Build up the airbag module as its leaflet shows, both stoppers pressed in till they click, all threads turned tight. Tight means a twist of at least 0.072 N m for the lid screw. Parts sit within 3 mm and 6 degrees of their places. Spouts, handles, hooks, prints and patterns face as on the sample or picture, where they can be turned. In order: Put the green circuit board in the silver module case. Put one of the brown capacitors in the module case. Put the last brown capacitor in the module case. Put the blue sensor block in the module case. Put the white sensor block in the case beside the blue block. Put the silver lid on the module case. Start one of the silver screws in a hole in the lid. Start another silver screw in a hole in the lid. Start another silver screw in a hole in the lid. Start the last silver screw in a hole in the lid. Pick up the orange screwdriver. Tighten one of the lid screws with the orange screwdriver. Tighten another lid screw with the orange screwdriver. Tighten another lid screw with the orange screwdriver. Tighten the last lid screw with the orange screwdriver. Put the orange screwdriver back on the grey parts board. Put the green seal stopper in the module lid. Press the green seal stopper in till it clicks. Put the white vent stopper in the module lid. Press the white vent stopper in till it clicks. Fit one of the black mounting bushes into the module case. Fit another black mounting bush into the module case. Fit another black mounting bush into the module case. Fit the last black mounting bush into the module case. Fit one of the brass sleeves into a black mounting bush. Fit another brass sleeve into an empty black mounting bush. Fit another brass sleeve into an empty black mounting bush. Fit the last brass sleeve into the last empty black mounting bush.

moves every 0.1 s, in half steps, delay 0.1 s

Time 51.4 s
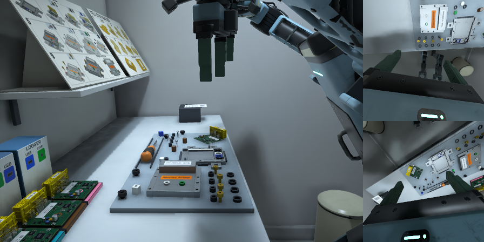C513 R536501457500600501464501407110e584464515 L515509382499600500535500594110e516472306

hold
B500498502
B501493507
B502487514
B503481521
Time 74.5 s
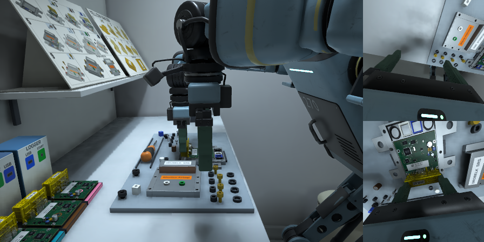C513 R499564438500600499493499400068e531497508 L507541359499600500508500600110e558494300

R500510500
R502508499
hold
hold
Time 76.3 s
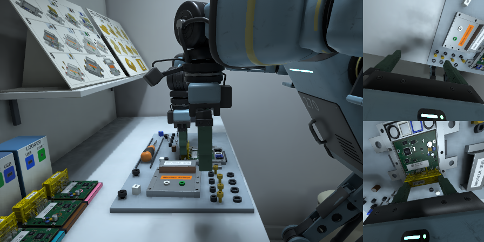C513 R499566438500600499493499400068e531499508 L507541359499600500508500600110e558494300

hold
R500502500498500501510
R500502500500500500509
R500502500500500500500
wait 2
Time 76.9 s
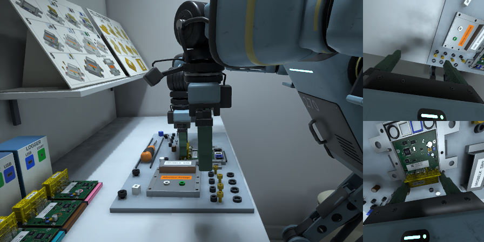C513 R499567438500600499493499400077e531499508 L507541359499600500508500600110e558494300

hold
R500482500
R499466503502502499460
R492456514502512499460
R486460526502524499460
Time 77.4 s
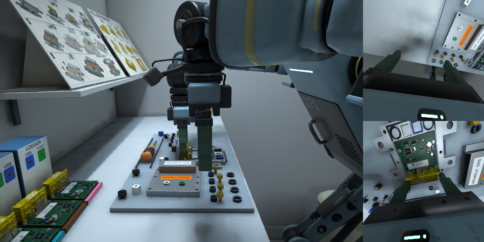C513 R499564438500600499493499400077e531497508 L507541359499600500508500600110e558494300

R476474545502542499472
R470492556500556500500
R475504552500552500500e507494531
R481508539500542500500e504496522
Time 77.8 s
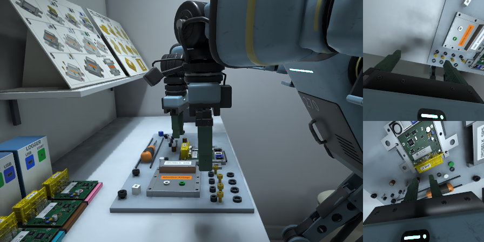C513 R494557447500600500463500407028e533494514 L507541359499600500508500600110e558494300

R488508524500526500500e502502512
R493510515500512500500e501504508
R496508508
R497508503
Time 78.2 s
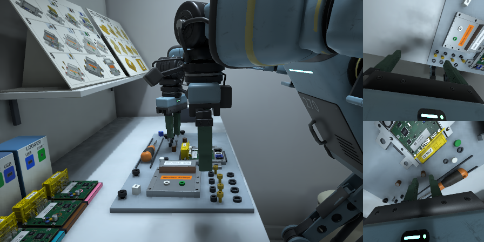C513 R491559453500600500445500417028e533494517 L507541359499600500508500600110e558494300

hold
hold
hold
hold
hold
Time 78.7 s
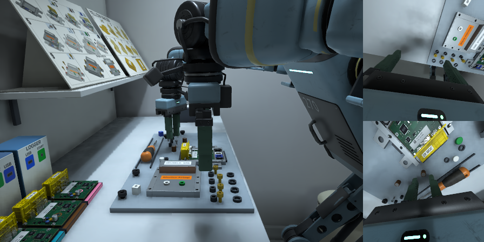C513 R491560454500600500444500417028e533494517 L507541359499600500508500600110e558494300

R500516500
R500532500
R502540499
R502536499
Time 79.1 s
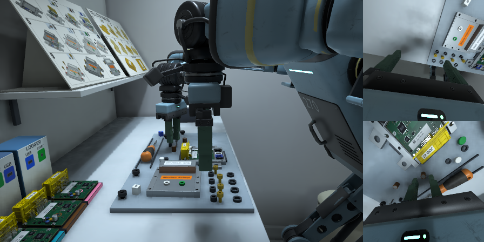C513 R491565454500600500444500417028e533496517 L507541359499600500508500600110e558494300

R500526500
R500516500
R500508500
hold
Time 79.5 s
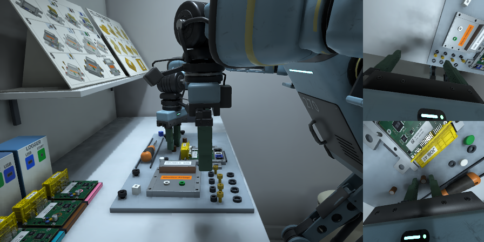C513 R491569454500600500444500417028e533499517 L507541359499600500508500600110e558494300

hold
R500500500500500500472
hold
hold
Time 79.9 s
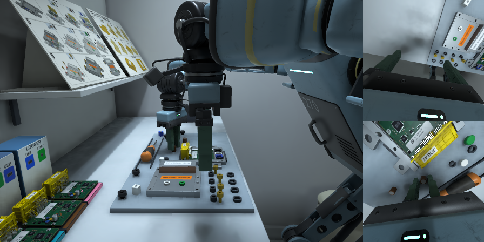C513 R491570454500600500444500417016e533500517 L507541359499600500508500600110e558494300

hold
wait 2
R500480500
R502456499500502500500
R516434496500508500500
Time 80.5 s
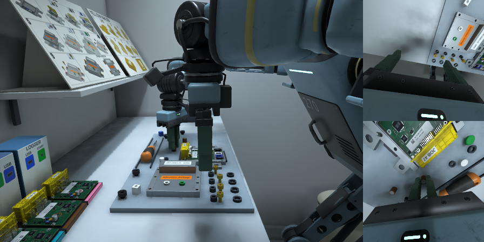C513 R491568454500600500444500417015e533499517 L507541359499600500508500600110e558494300

R535428491500518500500e512450510
R562442483500538500500
R583468477499556498500
R593488474499562498500
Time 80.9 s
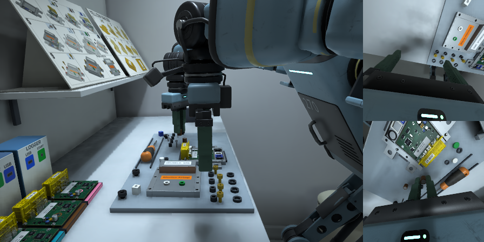C513 R496556453499600500435499424015e535490519 L507541359499600500508500600110e558495300

R593500474499562498500
R583510477500556500500e505478496
R568518481499548498500e502484495
R544520488499534498500e499494492
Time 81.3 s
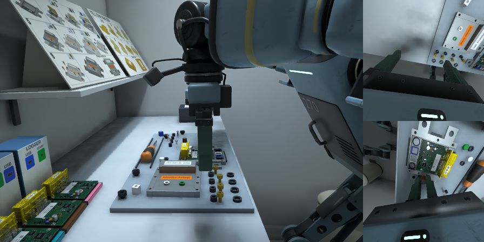C513 R518554447499600500407499464015e537484520 L507541359499600500508500600110e558494300

R525524493500518500500
R516536496500506500500
R512544498
R506536498
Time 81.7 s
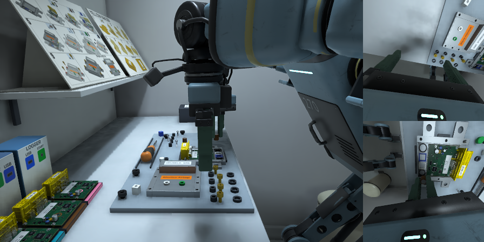C513 R525559446499600500402499480015e536485519 L507541359499600500508500600110e558494300

R502522499
hold
R500502500
hold
